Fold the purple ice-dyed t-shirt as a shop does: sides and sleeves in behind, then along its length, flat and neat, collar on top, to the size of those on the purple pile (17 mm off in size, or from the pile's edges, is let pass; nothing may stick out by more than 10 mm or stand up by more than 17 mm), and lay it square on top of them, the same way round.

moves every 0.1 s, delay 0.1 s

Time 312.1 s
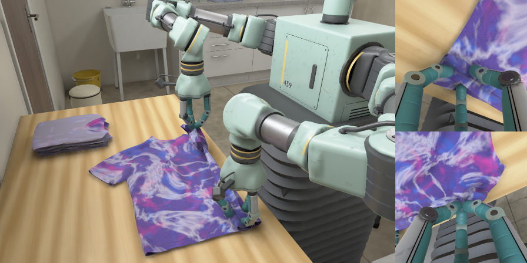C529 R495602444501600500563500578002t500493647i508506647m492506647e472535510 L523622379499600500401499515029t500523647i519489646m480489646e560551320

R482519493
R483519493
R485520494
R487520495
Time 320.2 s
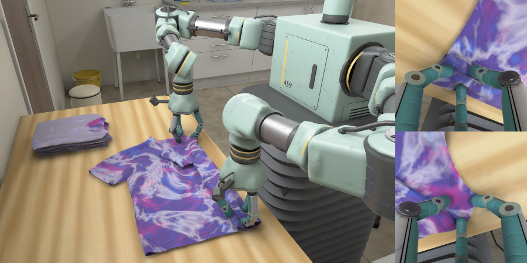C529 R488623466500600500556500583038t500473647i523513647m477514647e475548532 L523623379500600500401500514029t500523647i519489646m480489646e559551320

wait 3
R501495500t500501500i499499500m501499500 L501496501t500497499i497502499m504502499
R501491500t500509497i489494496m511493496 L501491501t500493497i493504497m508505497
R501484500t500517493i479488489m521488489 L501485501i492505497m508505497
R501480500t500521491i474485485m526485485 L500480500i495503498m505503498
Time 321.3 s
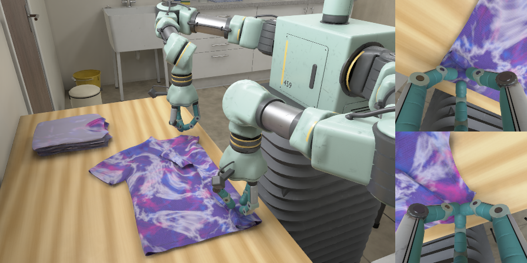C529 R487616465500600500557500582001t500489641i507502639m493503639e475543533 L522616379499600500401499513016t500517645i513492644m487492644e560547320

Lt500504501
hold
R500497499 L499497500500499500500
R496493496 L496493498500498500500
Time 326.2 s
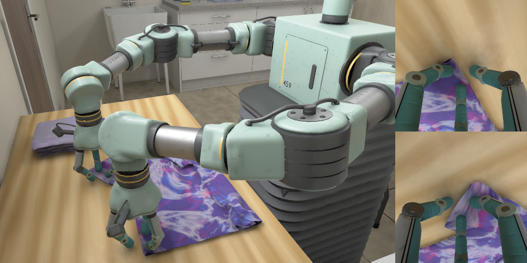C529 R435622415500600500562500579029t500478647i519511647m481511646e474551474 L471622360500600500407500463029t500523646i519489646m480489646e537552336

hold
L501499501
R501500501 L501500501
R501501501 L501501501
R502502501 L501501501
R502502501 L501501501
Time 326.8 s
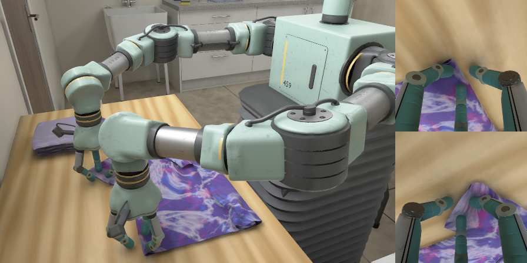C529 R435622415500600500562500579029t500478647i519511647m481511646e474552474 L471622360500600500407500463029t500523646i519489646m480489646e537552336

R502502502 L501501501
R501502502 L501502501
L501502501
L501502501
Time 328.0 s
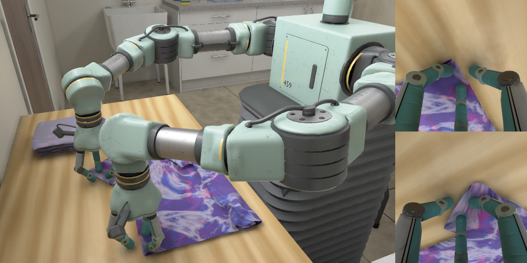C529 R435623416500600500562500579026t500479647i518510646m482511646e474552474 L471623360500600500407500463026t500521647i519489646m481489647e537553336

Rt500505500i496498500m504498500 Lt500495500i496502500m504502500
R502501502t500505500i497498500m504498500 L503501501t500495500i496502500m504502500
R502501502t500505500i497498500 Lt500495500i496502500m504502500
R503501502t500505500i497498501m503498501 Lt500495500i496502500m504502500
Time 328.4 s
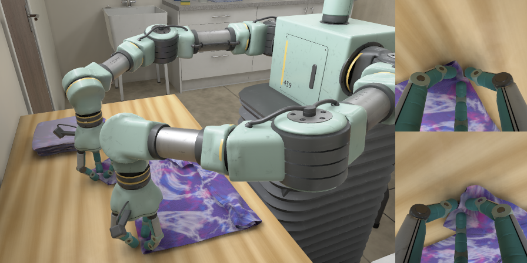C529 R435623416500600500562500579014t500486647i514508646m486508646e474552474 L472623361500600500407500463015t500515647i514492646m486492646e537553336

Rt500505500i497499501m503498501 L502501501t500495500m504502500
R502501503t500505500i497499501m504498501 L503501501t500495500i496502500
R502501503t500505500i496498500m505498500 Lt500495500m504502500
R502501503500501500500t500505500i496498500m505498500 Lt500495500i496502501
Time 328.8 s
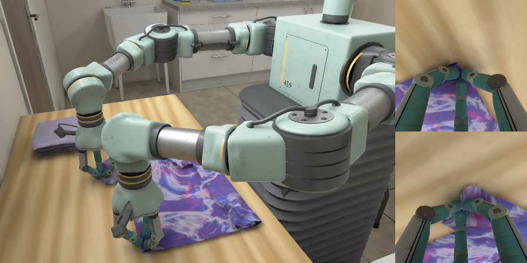C529 R435623416500600500562500579005t500491647i511506647m490505647e474552475 L472623361500600500407500463006t500509647i511494646m489494646e537553336

Rt500506500i495498500m505498500 Lt500495500i496501501m504502501
Rt500502499i495497500m506497500 Lt500495499i496502500m504502500
Rt500504498i497498499m503499499 Lt500494500i495502500m505503500
Rt500514493i486492492m514493492 Lt500495499i494503499m506503499
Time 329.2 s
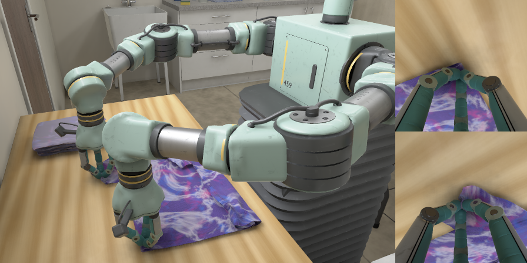C529 R436622416500600500563500578003t500491649i509505648m492504648e474552475 L472623361500600500407500463000t500505647i508496647m492495647e538553336

Rt500522488i477487484m523488483 L502501500499500500500m506503499
R501502501t500527483i471484477m529484476 L502502500i493504499m507504499
Li495503498m505503498
L502502500500500500500t500486493i486508491m514508491
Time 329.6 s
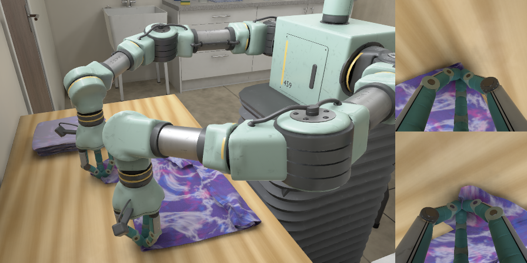C529 R436623417500600500563500578001t500493648i508505648m492504648e474552475 L472622361500600500407500463000t500506649i507496649m493496649e538552336

Lt500478487i476514482m524514482
Lt500473482i470517475m530517475
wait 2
R502497501500499500500 L501498501
R502493501 L501495501500500499500
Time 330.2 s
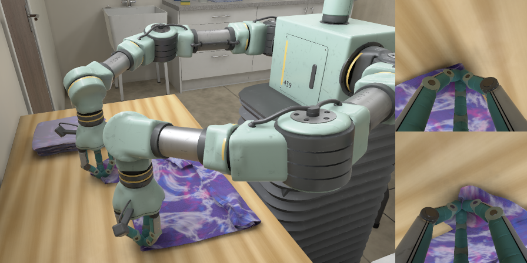C529 R436623417500600500563500578001t500493648i508505648m493504648e474552475 L472622361500600500407500463000t500504648i505496648m495496648e538552336

R503486502 L502491501m528518476
R504480502 L503487501m528518476
R506475503 L505484502
R507475503 L505484503
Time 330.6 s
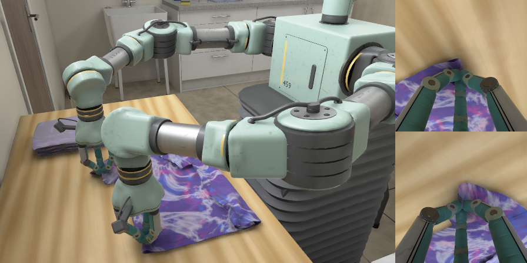C529 R436618417500600500562500579001t500493648i508505648m493504648e473549476 L473620361501600500407500463000t500504648i505496648m495495648e538551336

R506482503 L504489502
R504490502501500500500 L502494501
Lt500498499i498502499m502503499
R501499501 Lt500500499
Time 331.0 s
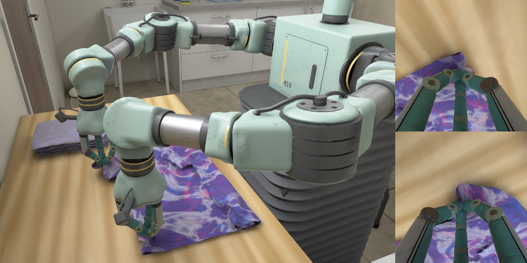C529 R438613417500600500562500578001t500493648i508505648m493505648e473545478 L474617361500600500407500463000t500504648i505496648m495495648e539549335

Lt500500498
hold
Lt500496497i495503497m505503497
Lt500493497i491505495m509505495
Lt500495498i494503497m506503497
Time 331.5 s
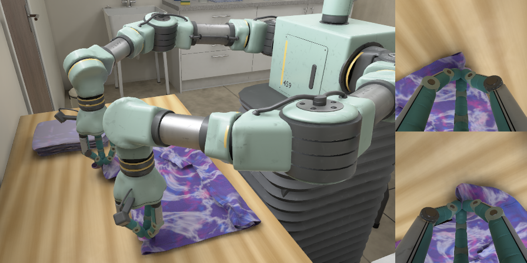C529 R438613417500600501562500579001t500493648i508505648m493504648e473544478 L474617361500600500407500463000t500507648i507496648m493496648e539549335

Lt500495498i494503497m506503497
Lm505503497
Li495503497
hold
Li494503497
Lm506503497
hold
hold
Lm505503497
Li495503497
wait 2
Lt500496497i494503497
Lm506503497
hold
Lt500494497i493503496m507503496
R503497502499500501500 L502497501499500501500
R506494504499500502500 L503495502499500503500
R509490505498500503500 L505493503498500504500
R512487506498500503500 L506492503498500505500
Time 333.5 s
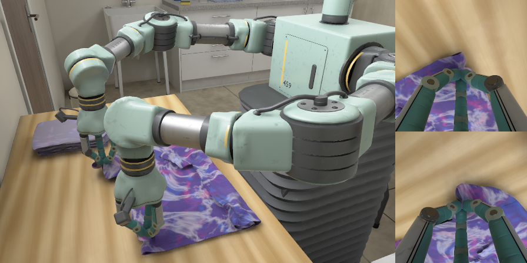C529 R438612417499600500562501579001t500493648i508505648m493504648e473544479 L474616361499600499407499463000t500507647i506496648m494496648e539548335

R514486507498500504500 L508492504498500505500t500495497
R515486508498500504500 L508492504498500506500
R516486508498500504500 L509492504498500506500
R518486509498500504500 L509492505498500506500t500495498
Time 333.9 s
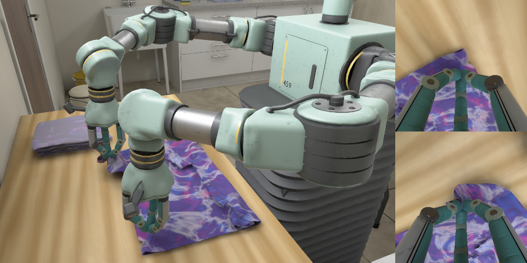C529 R442608419494600498562505579001t500493648i508505648m493504648e472540486 L476614362493600497407492463000t500507647i506496648m494496648e543547332

R520487510499500504500 L511492504498500506500
R522488511499500505500 L512493505497500507500
R525489512498500505500 L513493505496500508500
R527490512498500505500 L514494507496500509500
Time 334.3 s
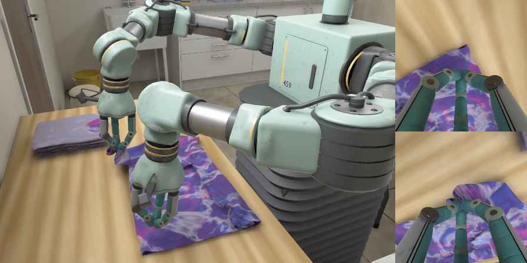C529 R448604423489599496561510578001t500493648i508505648m493504648e472536493 L479612363485599494408484464000t500507647i506496648m494496648e547546329

R529492514498500505500 L515496507497500509500t500496497
R530494514498500505500 L516497508497500509500
R532497514498500505500 L517499507497500509500m506502497
R532500514498500504500 L517499507496500509500i494502497
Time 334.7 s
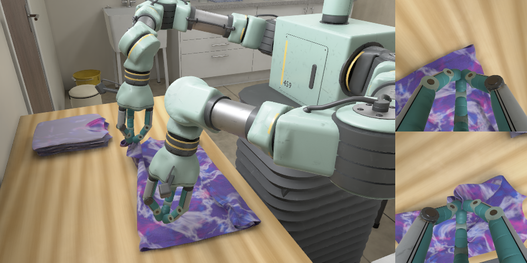C529 R458601427482598493560516578001t500493648i508505648m493504648e472534501 L484610365475596490411473465000t500507647i506496648m494496648e551546325

R532503514498500504500 L517501507496500509500
R531506514498500504500 L517502507496500508500
R530508513498500504500 L516504507497500508500
R529510513499500504500 L516505507497500508500
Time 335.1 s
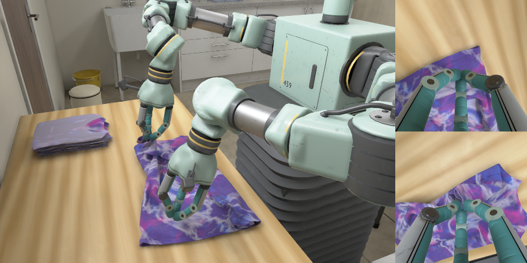C529 R468602431477597490559522577001t500493648i508505648m493504648e472533506 L489611368464592485414461466000t500507647i506496648m494496648e555547323

R527512512499500503500 L516506506497500508500
R525514511 L516507507497500507500
R523515510500500501500 L515508506498500506500
R521515509500500501500 L514508506498500505500
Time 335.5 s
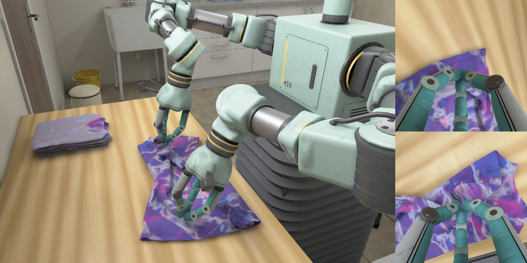C529 R478607436473596489558526577001t500493648i508505648m493504648e472535507 L494613370455588482418452468000t500507647i506496648m494496648e557549322

R520515508 L513508505498500505500e500506500
R518515508 L512508505498500505500e498502501
R516514507500500501500 L510508509498501505500e491486505
R514513506 L509506509499501505500i495503497m505503497e482458516
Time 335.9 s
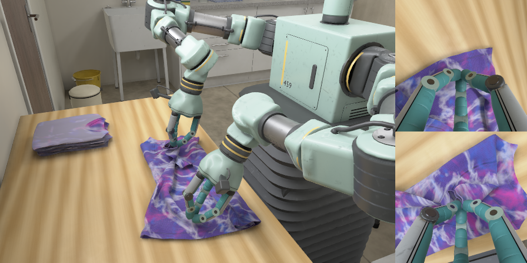C529 R485612438472595489558526577001t500493648i508505648m493504648e471538506 L498616371450584480422446469000t500507647i506496648m494496648e557551321

R511510505 L508504504499500503500e480444521
L507501499499499501500e487457516
Le496481506
Lm505502497
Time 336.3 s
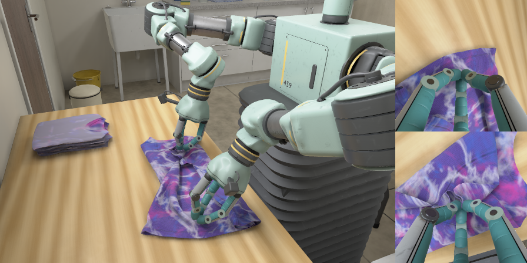C529 R488616440471595489558527577001t500493648i508505648m493504648e471541504 L501618373446582479424442470000t500507647i507496647m493496647e552536327

hold
Li495502497
hold
hold
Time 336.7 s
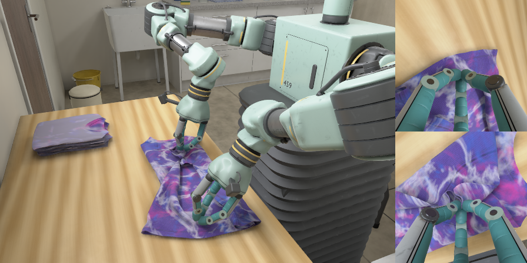C529 R489616440471595489558527577001t500493648i508505648m493504648e471541504 L501618372447582479424442470000t500507647i507496647m493496647e552535327

R500499500
hold
hold
Lt500496498
R501499501
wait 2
L498496500500502497500t500501499i500499498m500499498
L496492500500504494500t500512500i509494500m491494500
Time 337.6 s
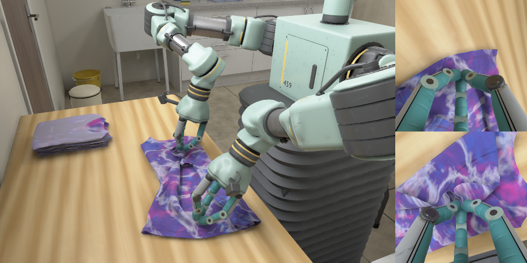C529 R488616440471595489558527577001t500493648i508505648m493504648e471541504 L501618373447582479424442470000t500507647i507496647m493496647e551536327

L493487500500506490500t500520500i517490500m483490500
L491486500500507489500
L487485500500508487500
L485486500500509487500t500503500
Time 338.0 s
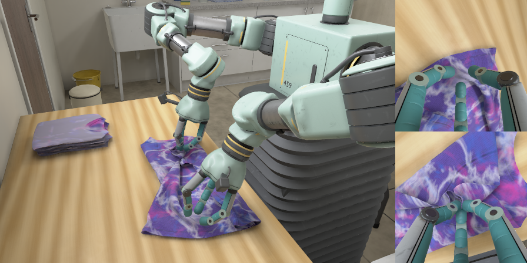C529 R488616440471595489558527577001t500493648i508505648m493504648e471541504 L499615372454587482417450475030t500524646i519488647m481488647e553531327

L480487501501510485500i501499500
L476488502501512484500m500501500
L470491503502513483500t500499500i499501500e480489519
L468494503502515483500
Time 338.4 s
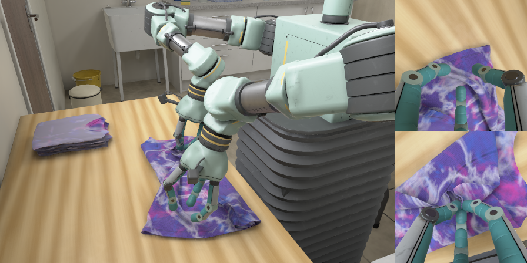C529 R488616440471595489558527577001t500493648i508505648m493504648e471541504 L493612372468594487407466485038t500527647i523486647m476486647e551526331

L468500504503515484500m501501500
L470505504503514485500
L474510504503512488500
L478513504503511491500
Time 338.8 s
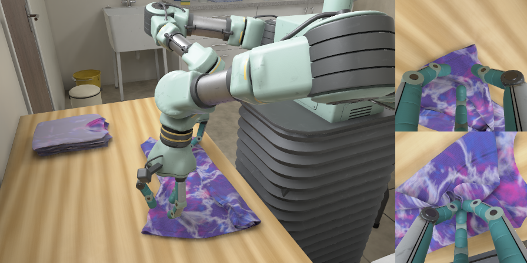C529 R488617440471595489558527577001t500493648i508505648m493504648e471541504 L482611373486599494401486501036t500526646i523487647m477487647e542525338

L483516504502509493500
L487518503502508494500
L490518503502507495500
L492516502502506496500
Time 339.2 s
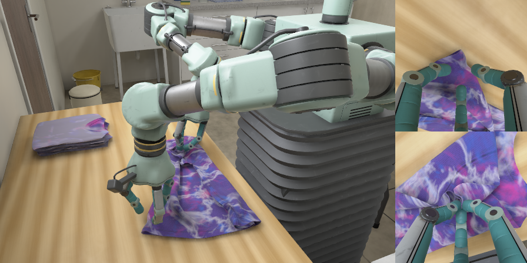C529 R488616440471595489558527577001t500493648i508505648m493504648e471541504 L475617375496600498401496512036t500526646i522487647m478487647e534531344

L494511502
L498505501500502499500
hold
hold
